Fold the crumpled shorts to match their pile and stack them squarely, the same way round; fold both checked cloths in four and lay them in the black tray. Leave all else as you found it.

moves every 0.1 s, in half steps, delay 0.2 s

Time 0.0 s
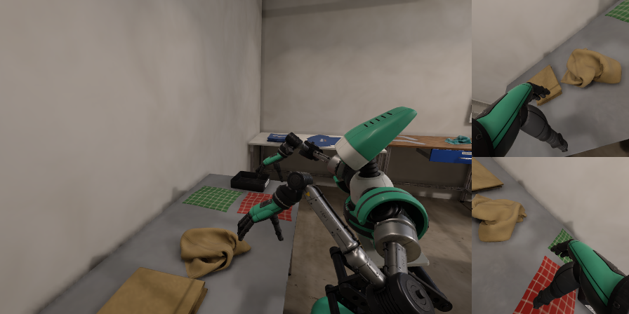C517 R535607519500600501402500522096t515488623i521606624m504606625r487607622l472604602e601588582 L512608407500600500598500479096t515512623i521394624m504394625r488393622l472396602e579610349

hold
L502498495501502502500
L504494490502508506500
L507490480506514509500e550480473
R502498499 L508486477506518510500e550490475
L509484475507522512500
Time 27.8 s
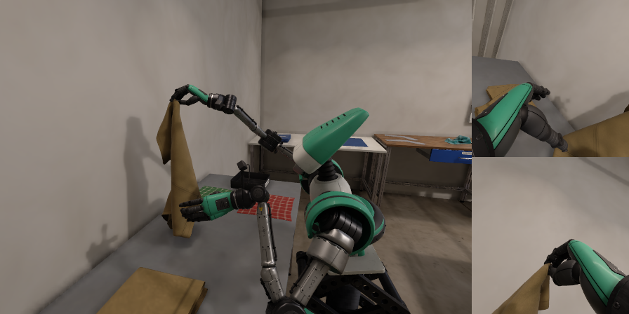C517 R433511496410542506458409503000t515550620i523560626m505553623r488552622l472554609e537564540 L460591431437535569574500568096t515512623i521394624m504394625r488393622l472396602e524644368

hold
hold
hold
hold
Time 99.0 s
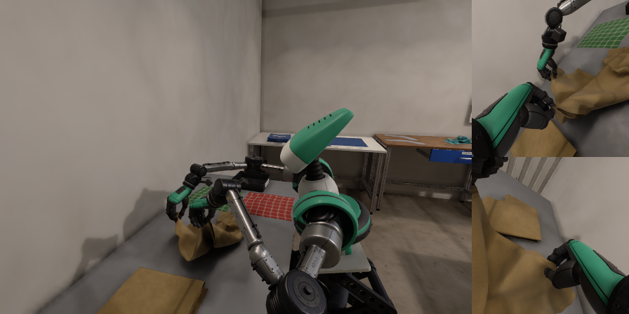C517 R431629473490599493428487431000t516543622i522559625m503558625r487553621l472554609e516598546 L464612434490599510574514434000t516450621i522439626m505452623r488450622l473448609e522604344

R524444542495516509500 L494470491505506507500
R524444544494516507500e533478545 L494468491505506507500
R524444542494514507500t503526486e534476540 L496470489506506504500
R524444544495514509500i498481492e535478540 L494468490506506504500
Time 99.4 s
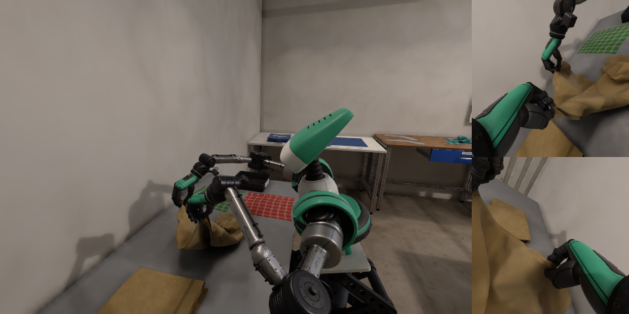C517 R435618482482598490422480440000t516543622i522559625m504558626r487553621l472554609e523594556 L463607432487598514570519431000t516450621i522439626m505452623r488450622l473448609e523603343

R525444542495514509500e536482537 L494468491506506504500
R526444543495514509500e536486535 L494468491504506505500
R525444542495516509500e537484533 L494468491504506505500
R525444542495516509500e535484529 L493466494504506505500
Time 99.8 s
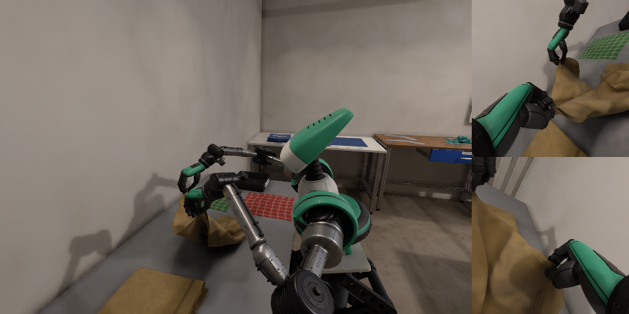C517 R440607490475596488418473450000t515543622i520559625m504558626r487553621l472554609e530590564 L462601431484597518566524429000t516450621i522439626m505452623r488450622l473448609e524602343

R526442539494516507500e537484528 L491464495507506506500
R526442537494514507500 L494464496507506506500
R525442535495514509500 L494464496506506504500
R523436532493516509500 L492460497504506505500
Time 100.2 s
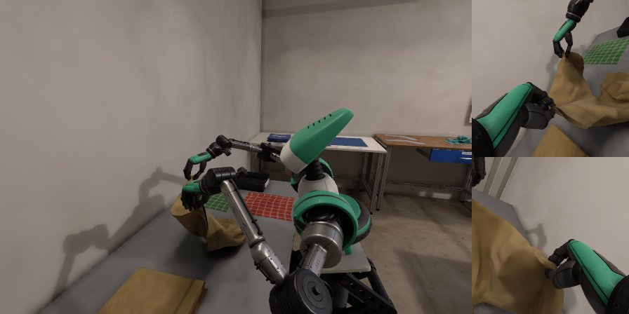C517 R445595499468594487415466460000t514543622i519559625m504558626r487553621l472554609e537587571 L460594429482596522562529427000t516450621i522439626m505452623r488450622l473448609e523601343

R523436530493516509500 L493462499504506505500
R524434527496516512500 L494460500507506506500
R521436526498514516500 L496460500509504507500
R522434521498514516500e525480509 L493458499509504507500
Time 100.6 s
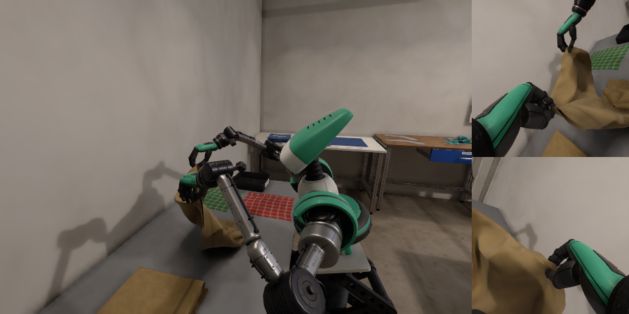C517 R449583505461591486414458471000t514544622i519559625m504558626r487553621l472554609e543584574 L459586429479594526558533426000t516450621i522439626m505452623r488450622l473448609e521601345

R522434521498514516500e525478507 L493458499509502507500
R523432521499514518500 L492456501509502505500
R522434521499512518500 L492456501509502505500
R521432520499512518500t505526487 L490454502509502507500
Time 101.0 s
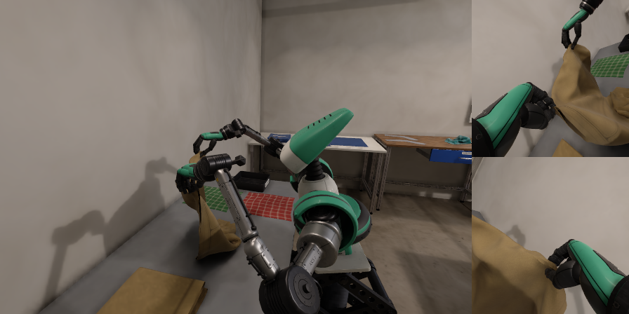C517 R453569510449585490417448480000t514544622i519559625m504559626r487553621l472554609e548581576 L457578429476591533555541427000t516450621i522439626m505452623r488450622l473448609e519601346

R520432518499512518500 L488454503509502507500
R520434518499514518500 L488454503509502507500
R520432518499514518500r500499500 L488452503509504507500e484488513
R519432516499514518500l500499500e514478498 L488450503509502507500
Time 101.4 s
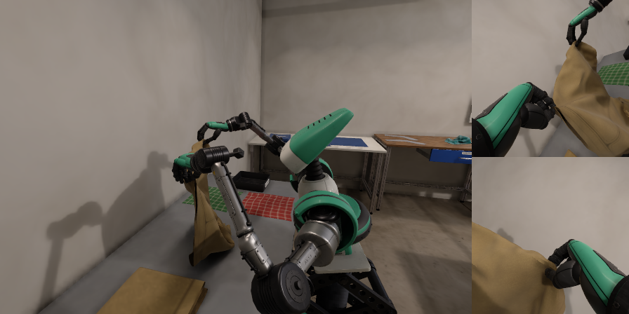C517 R457556514438578494423438488000t514544622i519559625m504559626r487553621l472554609e551578577 L455569430473588539552547429000t516450621i522439626m505452623r488450622l473448609e515600349

R521430515499512518500 L488450503509502505500
R520430513500512517500 L488450503509502505500
R519432514499514518500 L489450504509502507500
R517432510499514518500 L487450505509502507500
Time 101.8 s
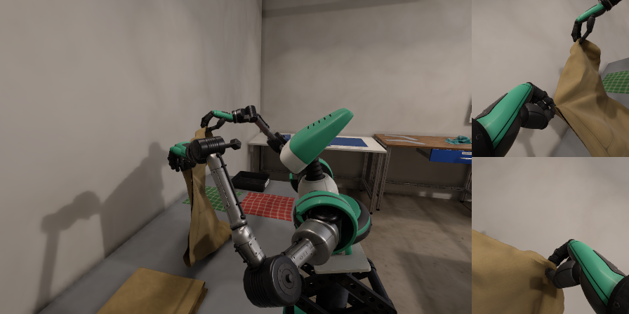C517 R461542517429570499430429495000t514544622i519559626m504559626r487552621l472554609e553574577 L452559431470584544548554431000t516450621i522439626m505452623r488450622l473448609e511598352

R519430510499512518500 L486448503509502507500
R518430508499512518500 L486446503509502507500
R518432508499512518500 L489448504507502508500
R515442505500512515500e502478488 L491456504507502506500
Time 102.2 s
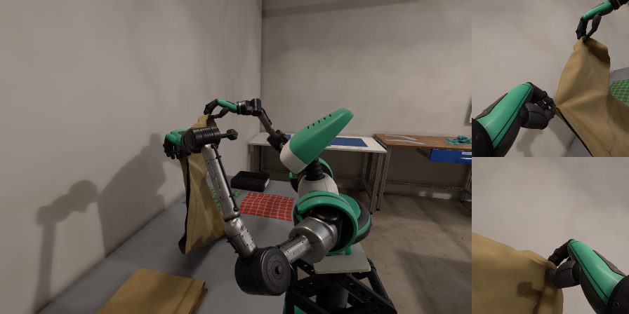C517 R464528520421561505439421502000t514544622i519559626m504559626r487552621l472553609e553571575 L449549432467580550545560434000t516450621i522439626m505452623r488450622l473448609e506595357

R512456504500508511500e504478490 L493468503506502504500
R507476501500504506500 L494482502i498522491
hold
R501498502 L500498500
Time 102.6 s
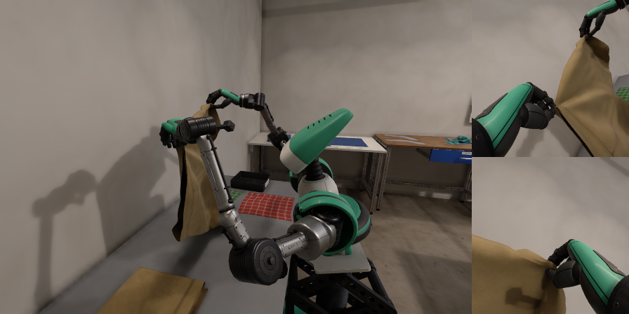C517 R466517521416554510447416506000t514544622i519559626m504559626r487552621l472553609e553566573 L447541433465577554541564435000t516450620i522439626m505452623r488450622l473448609e503592361

Lm500504498
hold
hold
hold
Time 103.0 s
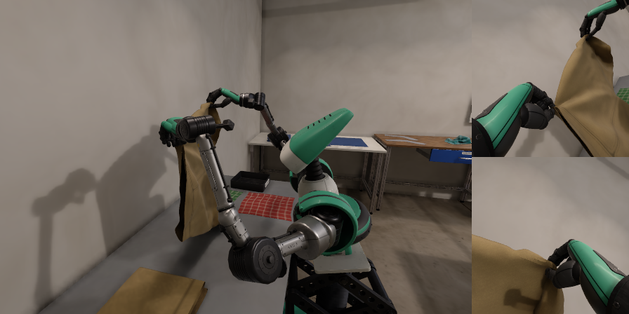C517 R466517521416553510447415506000t514544622i519559626m504559626r487552621l472553609e553566572 L447541433465576554541564436000t515450620i520439626m504451623r488450622l473448609e503592362

L504498499
hold
hold
L501498497
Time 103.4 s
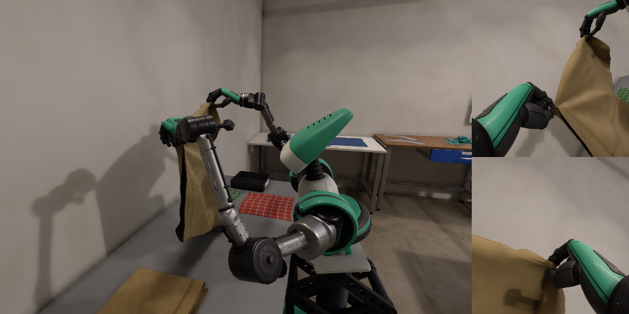C517 R466517521416553510447415506000t514544622i519559626m504559626r487552621l472553609e553566572 L447541433465576554541565436000t515450620i520439626m504451623r488450622l473448609e503592362

hold
hold
hold
hold
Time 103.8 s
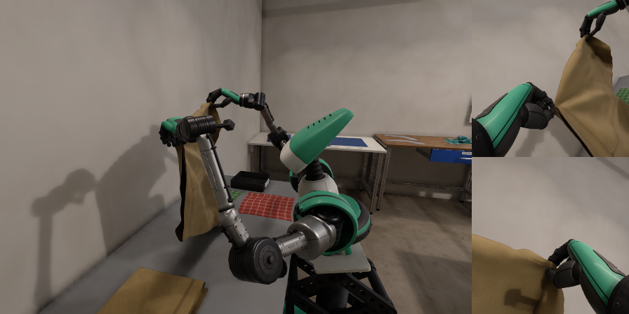C517 R466517521416553510447415506000t514544622i519559626m504559626r487552621l472553609e554566572 L447541433465576554541565436000t515450620i520439626m504451623r488450622l473448609e503592361

hold
hold
hold
hold
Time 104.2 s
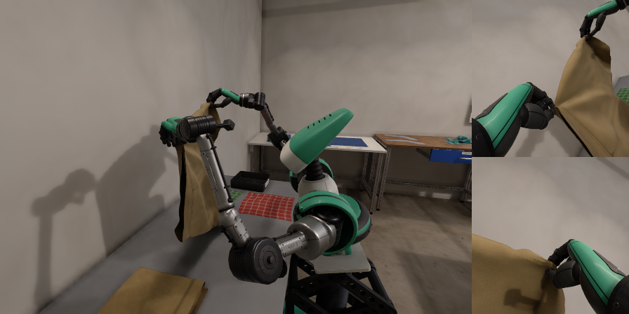C517 R466517521416553510447415506000t514544622i519559626m504559626r487552621l472553609e554566572 L447541433465576554541565436000t515450620i520439626m504451623r488450622l473448609e503592361

hold
hold
hold
hold
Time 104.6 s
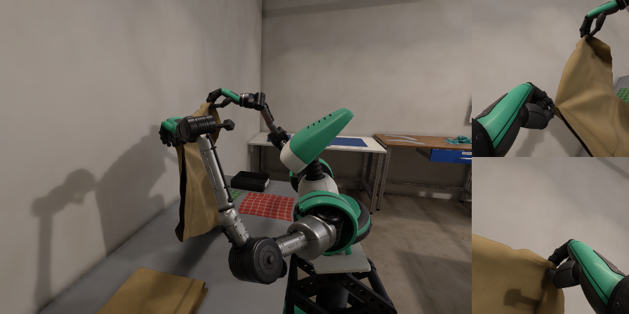C517 R466517521416553510447415506000t514544622i519559626m504559626r487552621l472553609e554566572 L447541433465576554541565436000t515450620i520439626m504451623r488450622l473448609e503592361

hold
hold
hold
hold
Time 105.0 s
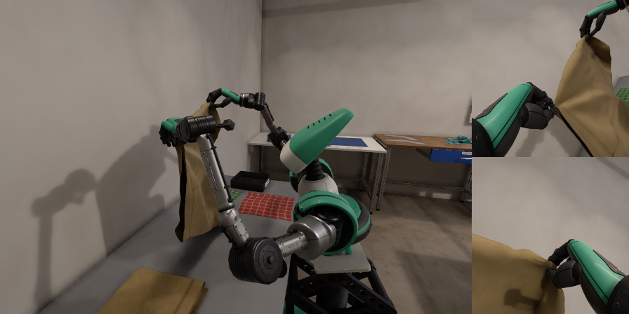C517 R466517521416553510447415506000t514544622i519559626m504559626r487552621l472553609e554566572 L447541433465576554541565436000t515450620i520439626m504451623r488450622l473448609e503592361

hold
hold
hold
hold
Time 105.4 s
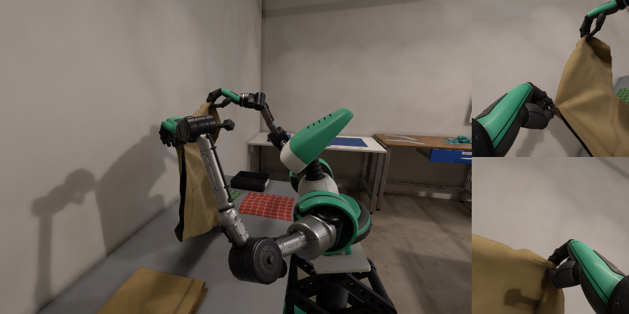C517 R466517521416553510447415506000t514544622i519559626m504559626r487552621l472553609e554566572 L447541433465576554541565436000t515450620i520439626m504451623r488450622l473448609e503592361

hold
hold
hold
hold
hold
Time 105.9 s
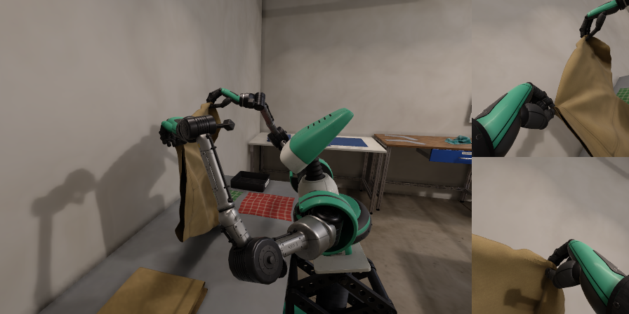C517 R466517521416553510447415506000t514544622i519559626m504559626r487552621l472553609e554566572 L447541433465576554541565436000t515450620i520439626m504451623r488450622l473448609e503592361

hold
hold
hold
R493492503 L491492504501498502500
R479486506499502503500 L481486506503494503500
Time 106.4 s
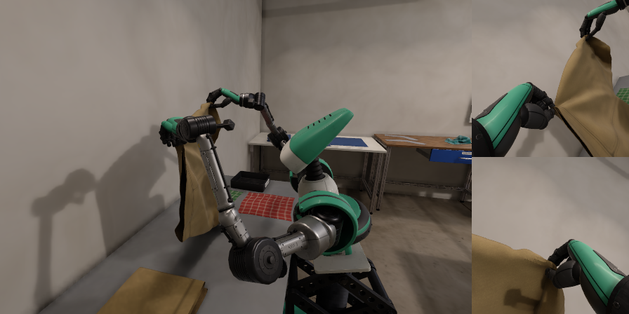C517 R466517521416553510447415506000t514544622i519559626m504559626r487552621l472553609e554566572 L447541433465576554541565436000t515450620i520439626m504451623r488450622l473448609e503592361

R463482510500502504500 L465480510506490504500
R454480514500500506500 L455478512507488506500
R448478515502500506500 L448478516507488508500
R448478515500500506500 L448478516507486508500
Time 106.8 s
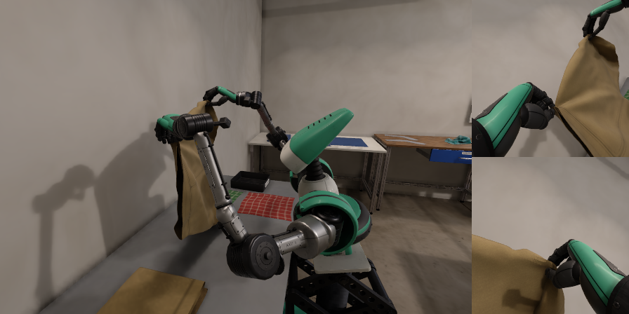C517 R461514522415552511449414507000t514544622i519559626m504559626r487552621l472553609e551565571 L442538434461574555543567439000t515450620i520439626m504451623r488450622l473448609e501590363

R448480515500500506500 L448480515509486507500
R446484515501500508500e481496484 L448484515509486507500
R444488516501502508500 L446488515509486507500
R446490515501502508500 L446490515508486510500e492494516
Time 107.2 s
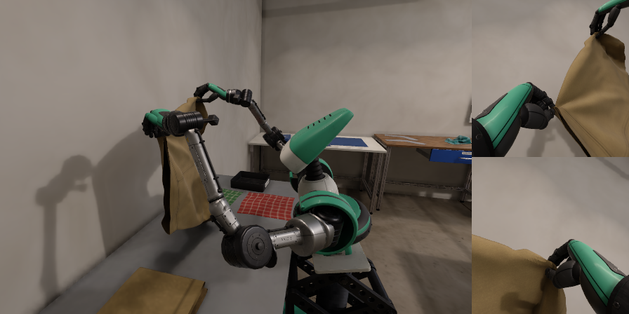C517 R450510525413549511451413506000t514544622i519559626m504559626r487552621l472553609e546565568 L431534437453569555545572447000t515450620i520439626m504451623r488450622l473448609e498588369

R446494515500500506500 L445492514508486510500
R445496514500500506500 L445496514510484509500
R443500514500502506500 L444500516509486507500
R441502515500502506500 L444504516507488508500
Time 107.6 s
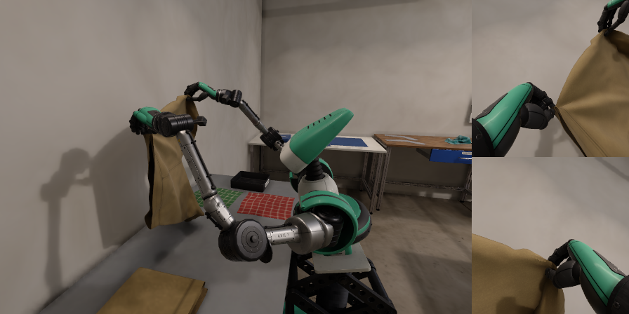C517 R438509528412545511455411506000t514544622i519559626m504559626r487552621l472553609e542565564 L419532440444564553545577455000t515450620i520439626m504451623r488450622l473448609e496587373

R443506514500502506500m501488494 L443506514506488509500
R445510514500502506500 L445510514506488509500
R447514513500504506500 L448514515506488509500
R445518514500504506500e478506479 L448518515506488509500
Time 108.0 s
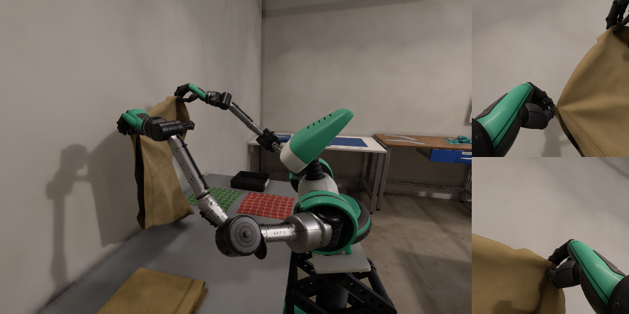C517 R426510531410542513458409506000t514544622i519559626m504559626r487552621l472553609e536566560 L407533443437558551545581463000t515450620i520439626m504451623r488450622l473448609e493588378

R447520513 L448522515506488509500
R450522514500502506500 L451522511507488506500
R459520510 L461520509505490507500
R471514508 L471514508504494505500
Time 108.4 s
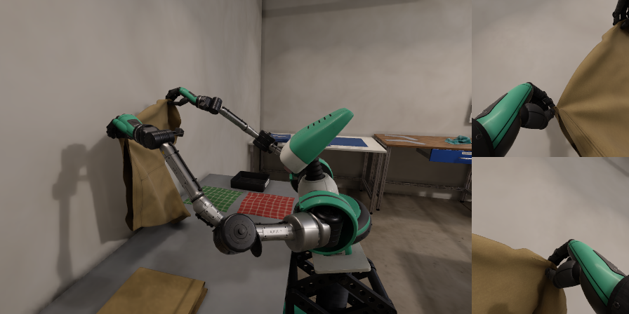C517 R415513534409539514461408506000t514544622i519559626m505559626r487552621l472553609e532567555 L396537446430553548543585470000t515450620i520439626m504451623r488450622l473448609e491590383

R488504503 L486506503
hold
hold
hold
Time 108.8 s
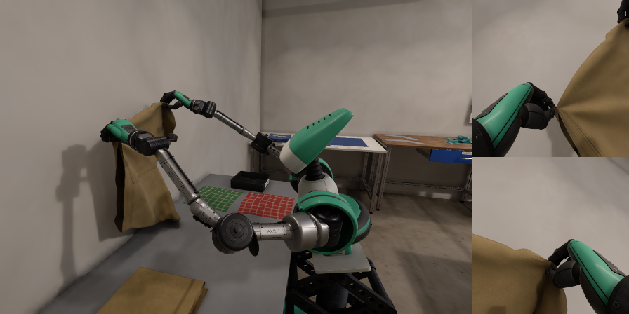C517 R409516535409538515463407506000t514544622i519559626m505559626r487552621l472553609e528569552 L390540447427550547543586473000t515450620i520439626m504451623r488450622l473448609e490591386

hold
hold
R508508499 L507508497499500498500
R518518497500500496500 L517518495497500497500
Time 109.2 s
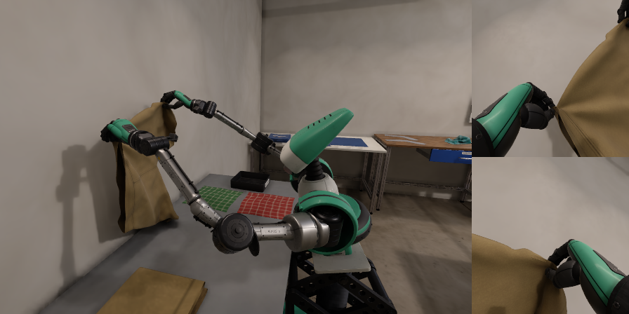C517 R409516535409538515463407506000t514544622i519559626m505559626r487552621l472553609e528569552 L390540447427550547542586473000t515450620i520439626m504451623r488450622l473448609e490592386

R528534495499500492500 L527534493495500493500e511518463
R536542494498500490500 L536544492494502491500
R540548492497500488500 L539550491494502490500
R542546492499500487500e528510538 L541550490494504490500
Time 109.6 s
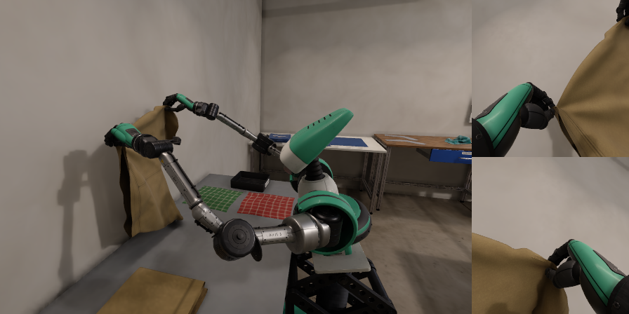C517 R413521534410541515460409507000t514544622i519559626m505559626r487552621l472553609e530571556 L394545446429553545545585471000t515450620i520439626m504451623r488450622l473448609e491594382

R544546491499500487500 L541548490494504490500
R545546493499500487500 L543548489493504488500
R544548491498498486500 L544548491491504489500
R542548492498498484500 L542550492491504489500
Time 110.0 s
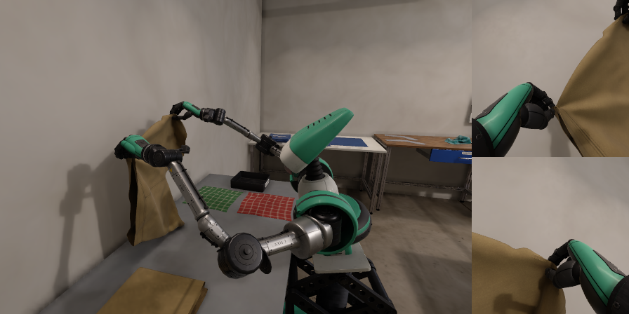C517 R421531533413548515453412508000t514544622i519559626m505559626r487552621l472553609e535574564 L402555444433560544550580467000t515450620i520439626m504451623r488450622l473448609e494599373

R542546492498498484500 L541548490489506489500
R544544491498498484500 L543548489490506487500
R544544491498496484500 L545546488490506487500
R544544491498496484500e528504521 L543546489490506487500
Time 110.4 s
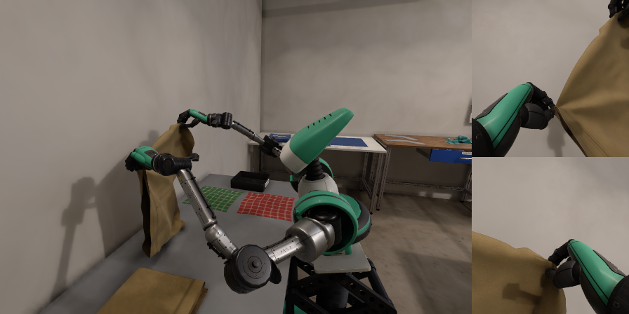C517 R430542531419557513444418508000t514544622i519559626m505559626r487552621l472553609e540577570 L410565443439567542554574460000t515450620i520439626m504451623r488450622l473448609e499602366

R544544491500498483500 L543546489489506489500
R544544491500498483500 L543546489489504489500e528500467
R544544491498498484500t505526486 L543546489491504489500
R544544491498496484500 L544544491490506487500
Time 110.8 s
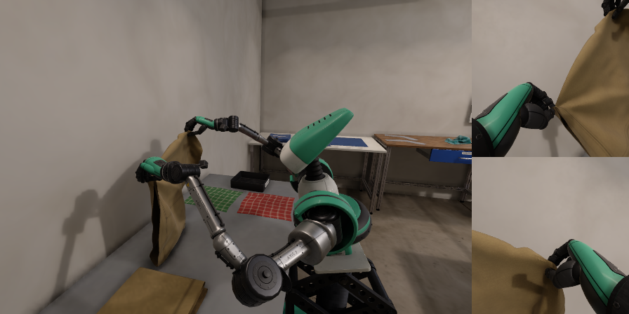C517 R439551529425565511435424508000t514544622i519559626m505559626r487552621l472553609e545579574 L419575441447575540558566453000t515450620i520439626m504451623r488450622l473448609e503605360

R546544490498496484500 L544546491490506487500
R544544491500498483500 L544544491489506489500
R546544490500498483500 L545544488489504489500
R546542490498498484500 L545544488491504489500
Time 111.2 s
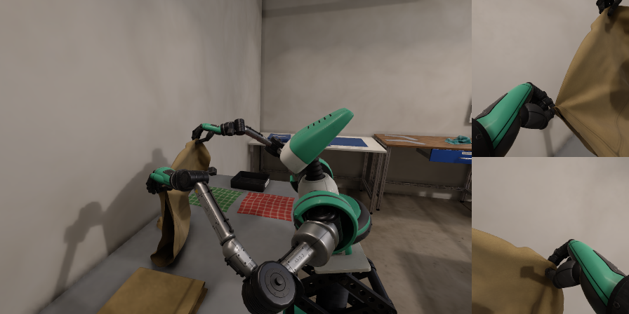C517 R448561527432573508427432507000t514544622i519559626m505559626r487552621l472553609e550581577 L428585439454581536562558447000t515450620i520439626m504451623r488450622l473448609e509605354

R546542490498496484500e524504512 L546544490490504487500
R546544490498496484500e526502511 L546544490490506487500
R546542490498498484500 L546544490489506489500
R546544490498498484500m500489495 L546546490489506489500
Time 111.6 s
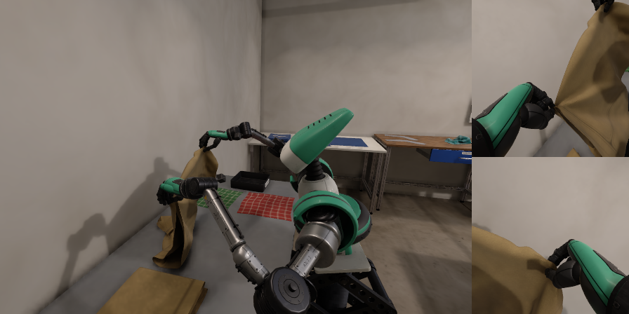C517 R457570525441580506420440506000t514544622i519559626m505559626r487552621l472553609e554583580 L437594437462587532564550441000t515450620i520439626m504451623r488450622l473448609e515605349

R546540490500498483500 L546542490491506489500
R548542489500496483500 L548542489491504489500
R548540489498496484500 L547542488491504489500
R548540489498498484500 L548542489490504487500
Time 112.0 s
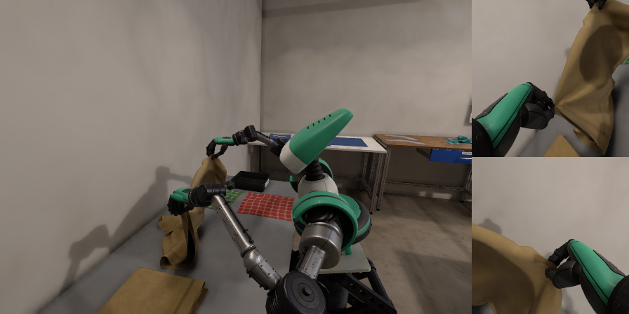C517 R466580523450587505414450506000t514544622i519559626m504559626r487552621l472553609e559584582 L447603435470591527565541436000t515450620i520439626m504452623r488450622l473448609e521604344

R548542489500498483500 L546542490490506487500
R546540490500498483500 L546540490489506489500
R538532493498498486500 L539532491492504490500
R528522495498498490500 L529522492493502494500
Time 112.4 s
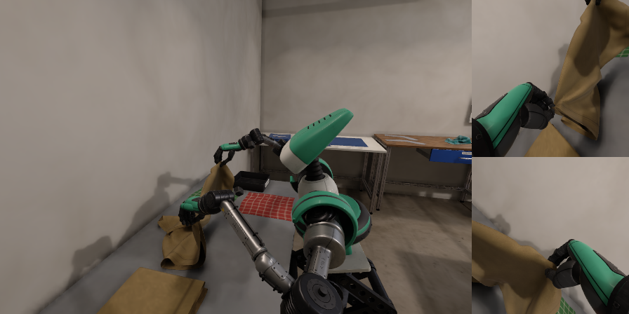C517 R476589521460591503409460505000t514544622i519559625m504559626r487552621l472553609e563586584 L457612433478595522566531431000t515450620i520439626m504452623r488450622l473448609e528603341

R516512496 L516512496
hold
L499500498499500498500
hold
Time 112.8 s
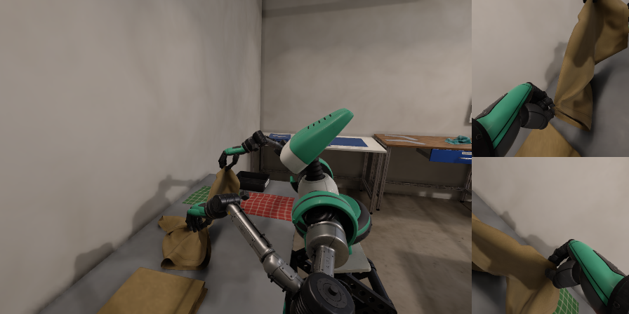C517 R481593520465594502406465504000t514544622i519559625m504559626r487552621l472553609e565587585 L462617432481596519566526429000t515450620i520439626m504452623r488450622l473448609e532601339

hold
hold
hold
hold
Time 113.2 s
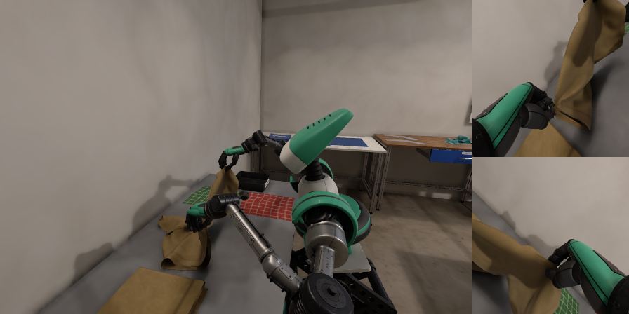C517 R481593520465594502406465504000t514544622i519559625m504559626r487552621l472553609e565587585 L462617431482597518566526429000t515450620i520438626m504452623r488450622l473448609e532601339

L498500501
hold
hold
hold
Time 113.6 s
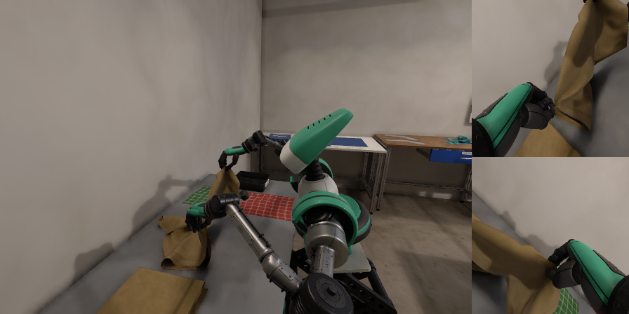C517 R481593520465594502406465504000t514544622i519559625m504559626r487552621l472553609e565587585 L461617432482597518566526429000t515450620i520438626m504452623r488450622l473448609e532601339

hold
hold
hold
hold
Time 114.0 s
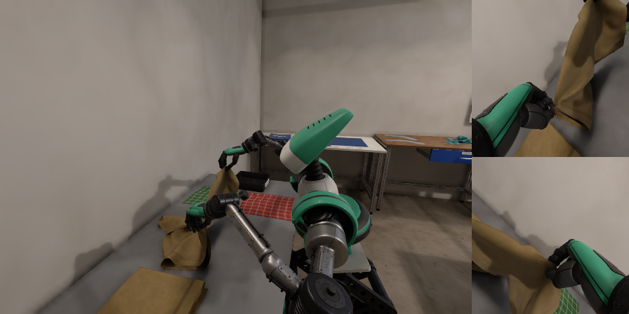C517 R481593520465594502406465504000t514544622i519559625m504559626r487552621l472553609e565587585 L461617432482597518566526429000t515450620i520438626m504452623r488450622l473448609e532601339

hold
hold
hold
hold
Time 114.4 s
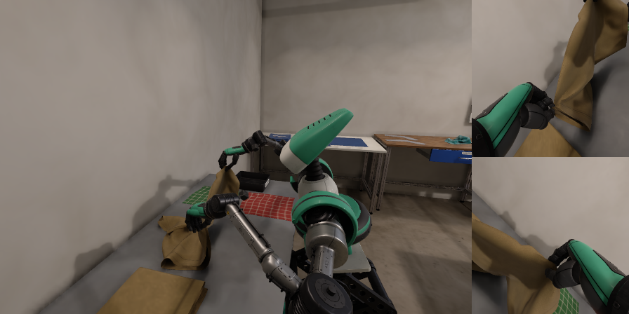C517 R481593520465594502406465504000t514544622i519559625m504559626r487552621l472553609e565587585 L461617432482597518566526429000t515450620i520438626m504452623r488450622l473448609e532601339

hold
R498498501 L498498501 B499500500
R496498501 L496498500 B497500500
R493498503 L492498501 B496500500
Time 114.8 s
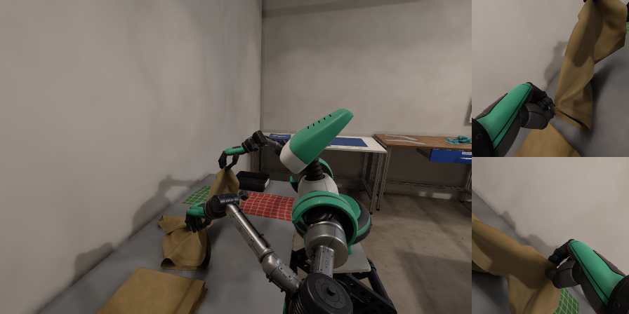C517 R481593520465594502406465504000t514544622i519559625m504559626r487552621l472553609e565587585 L461617432482597518566526429000t515450620i520438626m504452623r488450622l473448609e532601339

R493498503 L492498501 B495500500
R488498503 L488498503 B493500500
R484500504 L484500504 B492500500
R484498504 L484500504 B491500500
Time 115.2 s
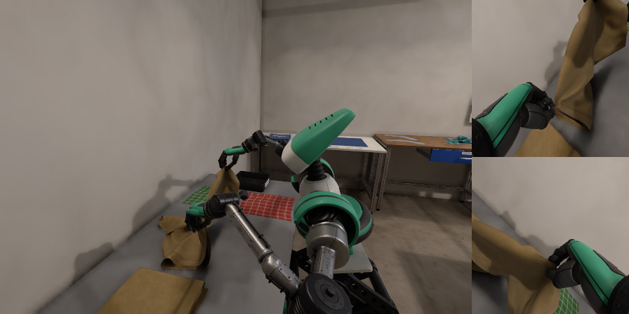C517 R481593520465594502406465504000t514544622i519559625m504559626r487552621l472553609e566587585 L461617432482597518566526429000t515450620i520438626m504452623r488450622l473448609e532602340

R483498505e495496498 L482498503 B490500500
R478500505e492494497 L477498503 B488500500
R476498505 L476498505 B487500500
R476498505 L476498505 B487500500
